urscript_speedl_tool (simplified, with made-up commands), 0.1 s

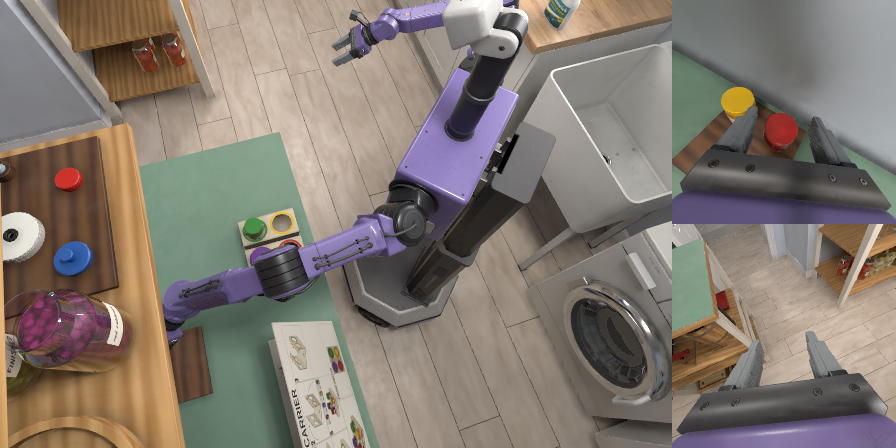R 34 1129 1089, -79 62 -2, -2 0 100, 60. L -467 1138 99, -62 58 -52, -65 0 76, 72. Base. Camera 2039, 3 93 37, 100 -3 0

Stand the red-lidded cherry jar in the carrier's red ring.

right: speedl(in_tool([0.000, 0.000, 0.000, 0.00, 0.00, 0.00]), a=5)
right: rq_move(93)
left: speedl(in_tool([-0.003, 0.000, -0.008, 0.04, -0.03, 0.01]), a=5)
left: rq_move(59)
set_base([0.000, 0.000, 0.00])
